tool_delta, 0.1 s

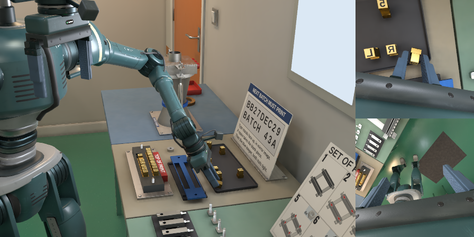R -202 229 736, 0 100 0, -46 0 -89, 110. L 126 721 1228, 50 87 -6, -13 0 -99, 27. Base. Camera 749, 0 38 93, 100 0 0

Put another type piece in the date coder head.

L500500500500501499474 B500500500
